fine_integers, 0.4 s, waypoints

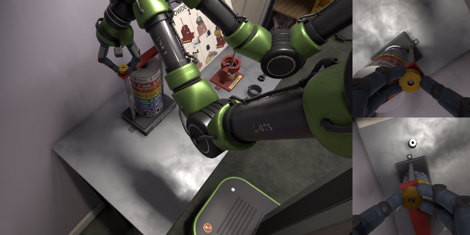R 593 -30 311, -1 0 -100, -99 16 1, 18, tips 0 -19 143, 12 15 145, -12 16 145. L 592 132 310, -1 0 -100, 67 74 0, 18, tips 0 19 143, 12 -16 145, -12 -17 146. Base. Camera 170 432 785, 34 -45 -82, -78 -62 2
59283,-3040,31073,20324,-23925,-90,1814,0,-1943,14331,1152,1513,14495,-1152,1649,14507,59245,13150,30978,-11320,-29241,39,1826,0,1910,14310,1151,-1570,14508,-1152,-1682,14552,0,0,0

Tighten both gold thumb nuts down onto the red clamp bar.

59250,-3012,31174,11454,-29209,41,387,0,-1419,14208,1151,1020,14394,-1151,1150,14408,59284,13186,31050,-20202,-24019,-28,326,0,1268,14077,1152,-1054,14300,-1151,-1180,14346,2,-7,-4
